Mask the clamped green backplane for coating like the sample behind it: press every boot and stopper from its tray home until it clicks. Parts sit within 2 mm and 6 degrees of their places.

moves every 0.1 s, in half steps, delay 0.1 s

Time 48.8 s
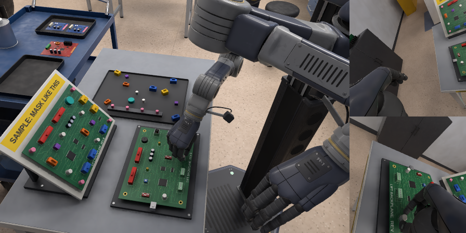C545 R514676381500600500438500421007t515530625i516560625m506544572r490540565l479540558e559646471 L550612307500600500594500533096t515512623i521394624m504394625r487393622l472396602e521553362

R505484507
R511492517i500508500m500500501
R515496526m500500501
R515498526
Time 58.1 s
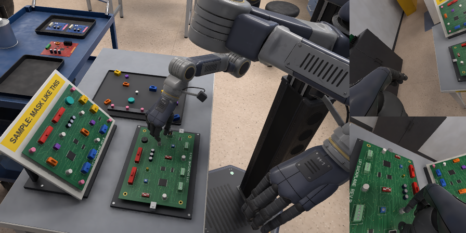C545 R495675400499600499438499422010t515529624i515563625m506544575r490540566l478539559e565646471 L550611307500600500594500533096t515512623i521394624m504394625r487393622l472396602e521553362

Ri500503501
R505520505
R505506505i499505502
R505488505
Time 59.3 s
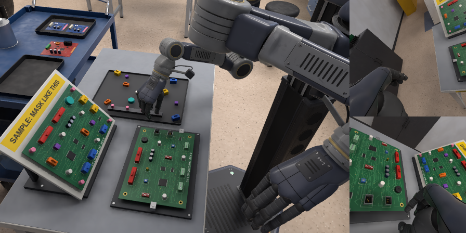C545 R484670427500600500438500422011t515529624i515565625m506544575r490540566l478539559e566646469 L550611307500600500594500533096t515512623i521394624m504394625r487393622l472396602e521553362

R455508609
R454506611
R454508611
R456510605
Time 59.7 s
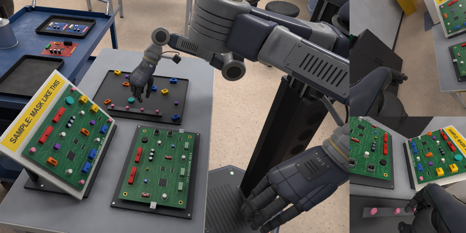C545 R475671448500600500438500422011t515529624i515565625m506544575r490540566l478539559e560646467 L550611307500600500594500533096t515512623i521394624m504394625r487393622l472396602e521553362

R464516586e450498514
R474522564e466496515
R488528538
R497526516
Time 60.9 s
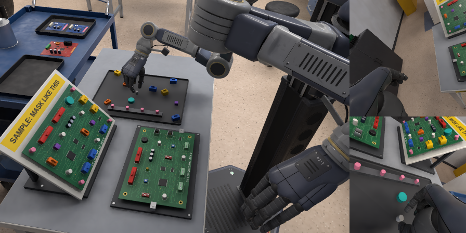C545 R466681469500600500438500421011t515529624i515565625m506544575r490540566l478539559e550646469 L550611307500600500594500533096t515512623i521394624m504394625r487393622l472396602e521553362

R500514498
hold
hold
hold
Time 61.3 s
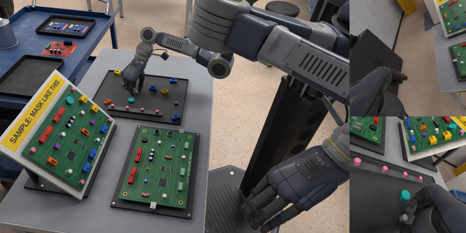C545 R466683469500600501438501422011t515529624i515565625m506544575r490540566l478539559e551646469 L550611307500600500594500533096t515512623i521394624m504394625r487393622l472396602e521553362

Rt500505500i501495500
hold
R502500500t500505500i501495500
Ri500497500
Rm500500499r500500499
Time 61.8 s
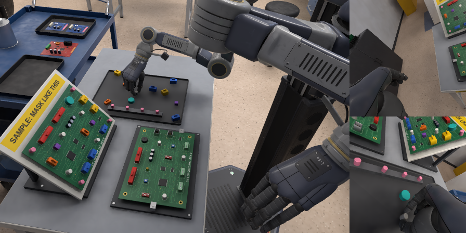C545 R466683469500600501438501422003t515533625i516560626m506544575r490540566l478539559e551646469 L550611307500600500594500533096t515512623i521394624m504394625r487393622l472396602e521553362

Rt500502499m500500498
Ri500498499l501500499
hold
Rr500501499
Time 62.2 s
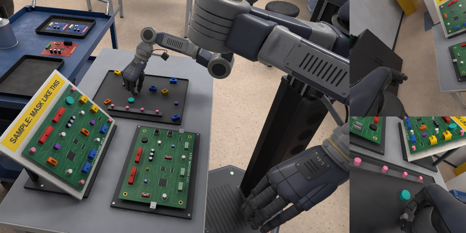C545 R466683469500600501438501422002t515534624i516559625m506544573r490540565l479539559e551646469 L550611307500600500594500533096t515512623i521394624m504394625r487393622l472396602e521553362

Rt500502500
Ri500499500
hold
R502496500
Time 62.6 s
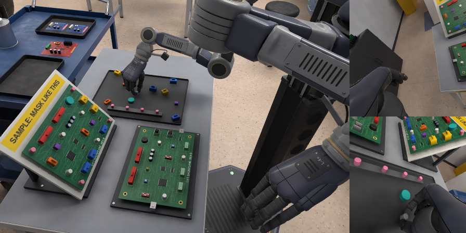C545 R466683469500600501438501422002t515534624i516559625m506544573r490541564l479539558e551646469 L550611307500600500594500533096t515512623i521394624m504394625r487393622l472396602e521553362

R502490500
R502478498
R503464496
R508454471
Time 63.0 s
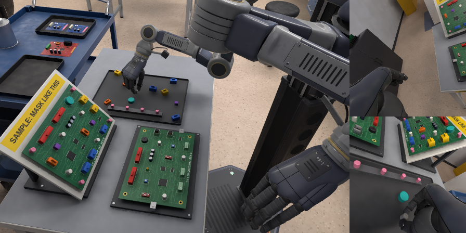C545 R466679468500600501438500422002t515534624i516559625m506544573r490541564l479539558e550646469 L550611307500600500594500533096t515512623i521394624m504394625r487393622l472396602e521553362

R515454430
R523466399
R526480383
R525490381
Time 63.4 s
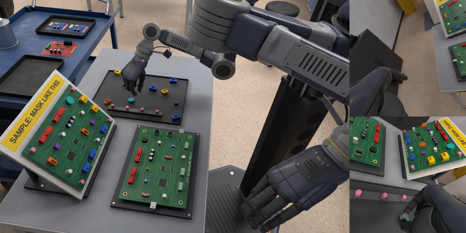C545 R470672449500600501438501422002t515534624i516559625m506544573r490541564l479539558e555646468 L550611307500600500594500533096t515512623i521394624m504394625r487393622l472396602e521553362

R525492381
R525492381
R525494381498500502500
R524492383
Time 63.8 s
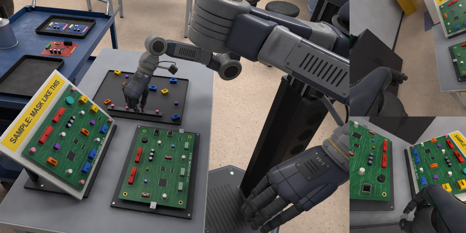C545 R475670422500600501438501422002t515534624i516559625m506544573r490541564l479539558e556646468 L550611307500600500594500533096t515512623i521394624m504394625r487393622l472396602e521553362

R524492383
R525492381
R525492381
R524494383
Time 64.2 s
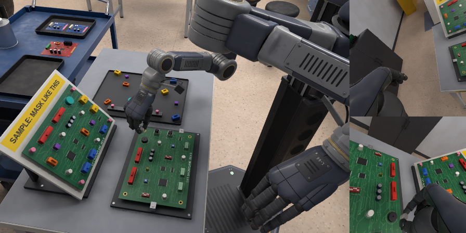C545 R479669399500600501438500422002t515534624i516559625m506544573r490541564l479539558e551646466 L550611307500600500594500533096t515512623i521394624m504394625r487393622l472396602e521553362

R524494383
R524500395
R519512416
R513522448
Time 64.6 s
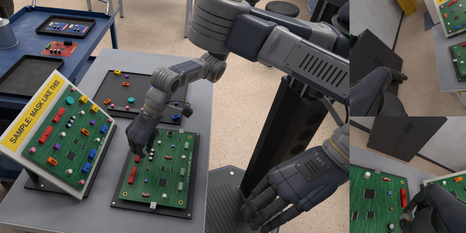C545 R483669375500600501438501422002t515534624i516559625m506544573r490541564l479539558e539643458 L550612307500600500594500533096t515512623i521394624m504394625r487393622l472396602e521553362

R507526477
R503520496
R502510502
hold
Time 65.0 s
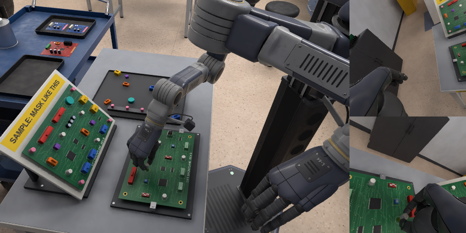C545 R485674369500600500438500422002t515534624i516559625m506544573r490541564l479539558e538642456 L550611307500600500594500533096t515512623i521394624m504394625r487393622l472396602e521553362

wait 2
R501500504
R501506504
R502510502
R502512502
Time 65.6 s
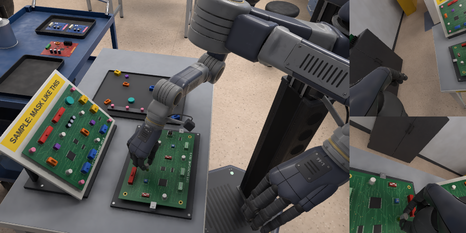C545 R484675369500600500438500422002t515534624i516559625m506544573r490541564l479539558e538643456 L550612307500600500594500533096t515512623i521394624m504394625r487393622l472396602e521553362

R502512502
R502510502
R502506502
hold
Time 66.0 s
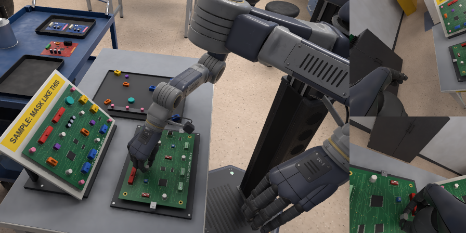C545 R484678369500600500438500422002t515534624i516559625m506544573r490541564l479539558e539643456 L550612307500600500594500533096t515512623i521394624m504394625r487393622l472396602e521553362

hold
hold
R502502502t500501500i500499500
R502504502t500499500i500499500
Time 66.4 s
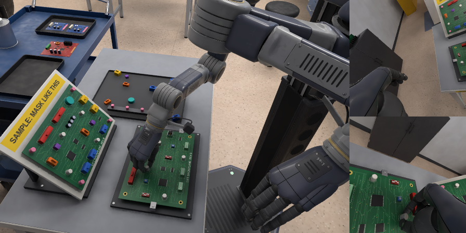C545 R484678370500600500438500422002t515534624i516559625m506544573r490541564l479539558e539643456 L550612307500600500594500533096t515512623i521394624m504394625r487393622l472396602e521553362

Rt500499500i500502500
R502498500t500497500i500503500
R502486500t500496500i499505500
R502474502t500492500i499508500
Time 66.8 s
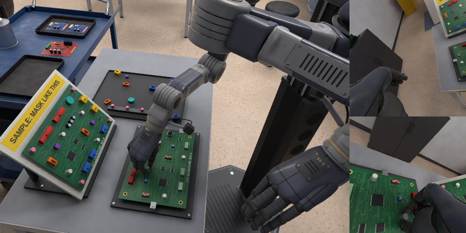C545 R485678370500600500438500422005t515532625i516561626m506544573r490541564l479539558e539643456 L550612307500600500594500533096t515512623i521394624m504394625r487393622l472396602e521553362

R503476505t500490500i499511500m500500501r500500501l500500501
R506484509
R516490524i500505500
R523498535r500500501
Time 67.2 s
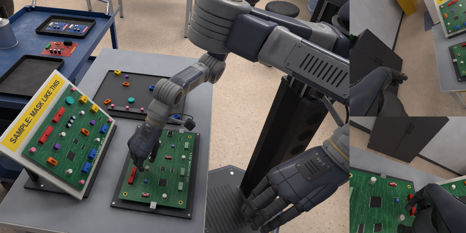C545 R485674371500600500438500422020t515522625i515571626m506544574r490541565l479539559e540643458 L550612307500600500594500533096t515512623i521394624m504394625r487393622l472396602e521553362

R517508526
R508516510
R502522502m500500501
R504528503
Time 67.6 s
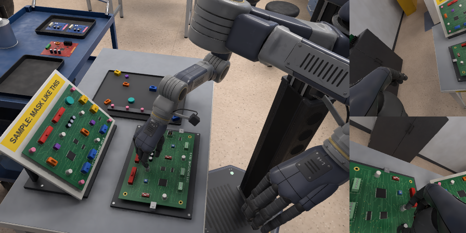C545 R488675375499600499438499422021t515521625i515571625m506544574r491541566l479539559e544644460 L550611307500600500594500533096t515512623i521394624m504394625r487393622l472396602e521553362

R505528505503500496500
R505524505
R505506505i499503501
R505488507i499504501
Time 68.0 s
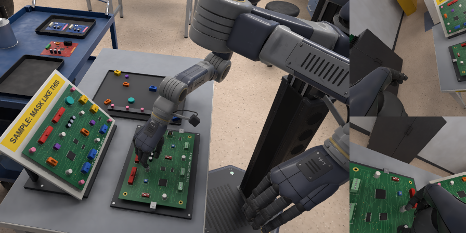C545 R488675374498600498438497422021t515521625i515570625m506544574r491541566l479539559e544644460 L550611307500600500594500533096t515512623i521394624m504394625r487393622l472396602e521553362

R500470512i500503501
R492458527500496500500i500501500
R480470567500492500500i500499500
R467486608500488500500
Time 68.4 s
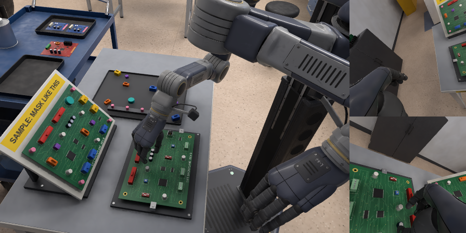C545 R487669379500600499439499421022t515521625i515574626m506544575r491541566l479539559e545645462 L550612307500600500594500533096t515512623i521394624m504394625r487393622l472396602e521553362

R460498624500486498500
R458504626500486498500
R458506626502486500500
R459504626502486500500
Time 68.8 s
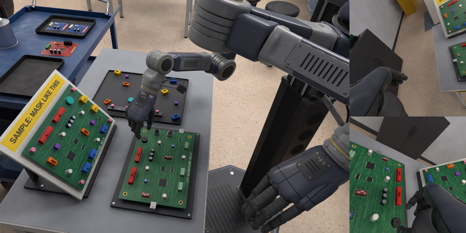C545 R478669406500600499447500415022t515521625i515573626m506544575r491541566l479539559e551646467 L550611307500600500594500533096t515512623i521394624m504394625r487393622l472396602e521553362

R460504624500486500500
R459506626500486500500
R458506626502486500500
R458504626502486500500
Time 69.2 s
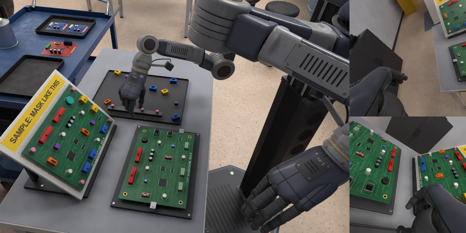C545 R469671433500600499456499410022t515521625i515573626m506544575r491541566l479539559e547645468 L550611307500600500594500533096t515512623i521394624m504394625r487393622l472396602e521553362

R459504626502486500500
R460506624502486500500
R460504624500486500500e434478541
R461504621500488500500
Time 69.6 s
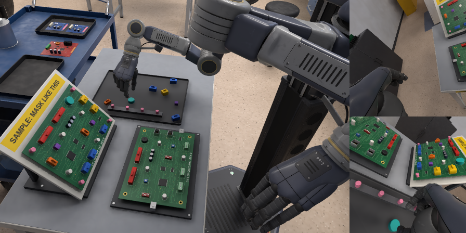C545 R460672461500600499466499406022t515521625i515573626m506544575r491541566l479539559e534642474 L550611307500600500594500533096t515512623i521394624m504394625r487393622l472396602e521553362

R468510604502490500500
R476516577502494500500
R487522544502496500500
R496524520
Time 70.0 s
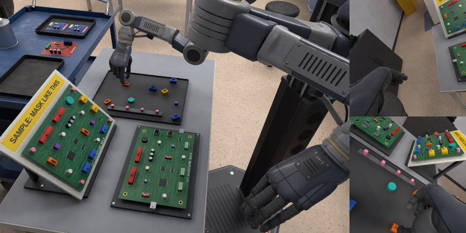C545 R453675481500600499472499404022t515521625i515573626m506544575r491541566l479539559e526637482 L550611308500600500594500533096t515512623i521394624m504394625r487393622l472396602e521553362

R501514506
hold
hold
hold
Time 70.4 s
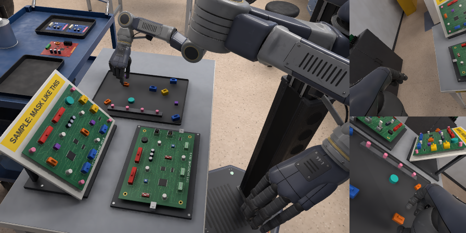C545 R453678483500600500473500404022t515521625i515573626m506544575r491541566l479539559e526637482 L550611307500600500594500533096t515512623i521394624m504394625r487393622l472396602e521553362

hold
hold
R502500498
hold
R502498498
R502498498
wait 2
R504514499t500509500i500490500
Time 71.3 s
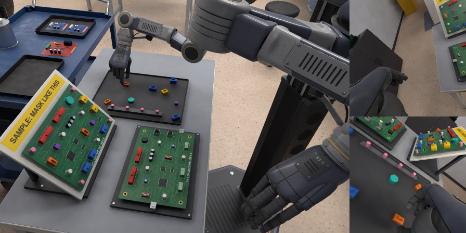C545 R452678482500600500473500404022t515521625i515573626m506544575r491541566l479539559e526637482 L550611307500600500594500533096t515512623i521394624m504394625r487393622l472396602e521553362

R504528499t500513500i501487500
R502528498t500513500i501486500
R502518498t500502499i500497499m500500499
Rt500502499i500497499r500500499
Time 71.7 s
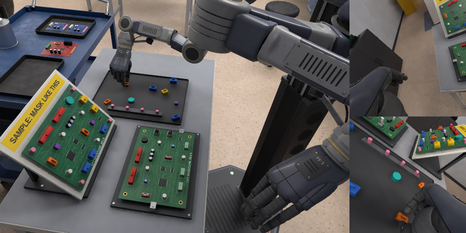C545 R453683482500600500473500404004t515533625i516560626m506544575r491541566l479539559e526637482 L550611307500600500594500533096t515512623i521394624m504394625r487393622l472396602e521553362

Rm500500498l500500499
R502500500
hold
Rr499500499
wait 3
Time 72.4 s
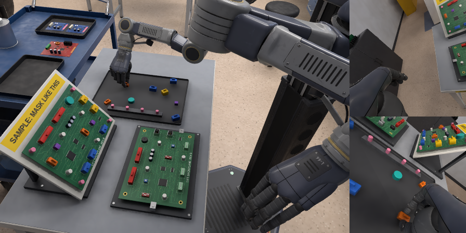C545 R453683482500600500473500404004t515533624i516559625m506544573r490540564l479539558e526638482 L550611307500600500594500533096t515512623i521394624m504394625r487393622l472396602e521553362

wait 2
R502494500
R502484498
R503468495500498500500
R507454485
R515450446
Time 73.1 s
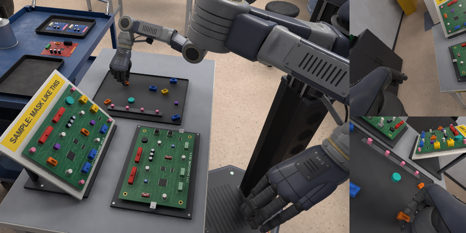C545 R453679482500600500474500404004t515533624i516559625m506544573r490540564l479539558e526638481 L550611307500600500594500533096t515512623i521394624m504394625r487393622l472396602e521553362

R527456401500498498500
R533468378500496498500
R535480372500496500500
R535486372
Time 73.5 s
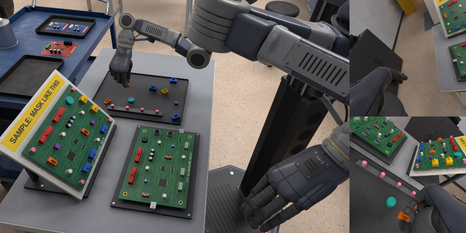C545 R458671460501600501475501403004t515533624i516559625m506544573r490540564l479539558e533642473 L550611307500600500594500533096t515512623i521394624m504394625r487393622l472396602e521553362

R533488372498496500500
R533492372498496500500
R533494372498496500500
R535496372
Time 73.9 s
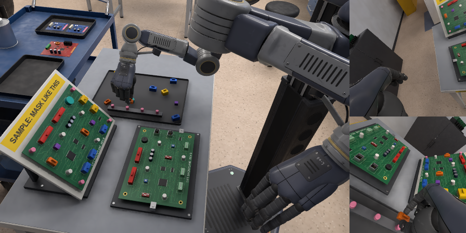C545 R465669432501600501478501402004t515533624i516559625m506544573r490540564l479539558e538643468 L550611307500600500594500533096t515512623i521394624m504394625r487393622l472396602e521553362

R533496372500498502500
R533498372500496502500
R533498372
R533498372498496500500
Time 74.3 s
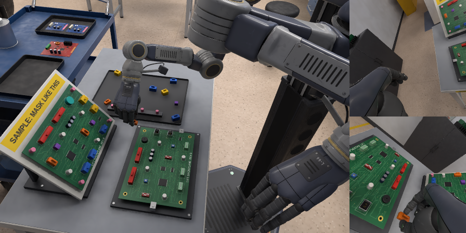C545 R472668403501600501480501402004t515533624i516559625m506544573r490540564l479539558e536643463 L550611307500600500594500533096t515512623i521394624m504394625r487393622l472396602e521553362

R533498372
R532498374498496502500
R532498374
R531496372498498502500
